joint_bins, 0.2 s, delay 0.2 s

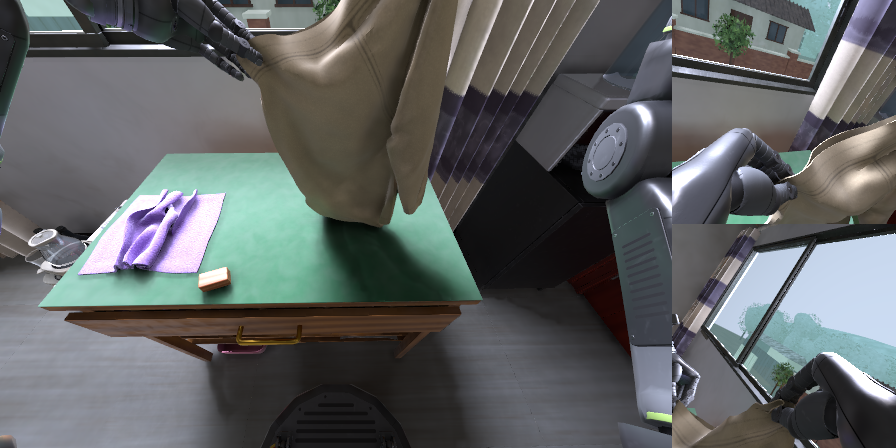R joints 113 19 -17 62 80 -83 -7, 586 -120 723, 34 62 -71, 47 54 69, 0, tips 16 43 124, 23 53 126, 8 53 126, -12 47 122, -28 49 109. L joints 101 44 -49 90 94 -69 63, 581 123 539, -3 -81 -58, -100 4 0, 0, tips 16 -42 125, 22 -54 126, 4 -49 126, -13 -47 122, -27 -49 109. Torso joints 170. Base. Head 0 39. Camera 171 0 631, 65 0 -76, 0 -100 0

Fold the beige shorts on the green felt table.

124 133 125 138 117 129 150 0 128 128 128 128 128 128 128 128 128 128 128 128 128 128 128 142 124 123 126 112 121 121 0 128 128 128 128 128 128 128 128 128 128 128 128 128 128 128 128 128 128 128 128 128
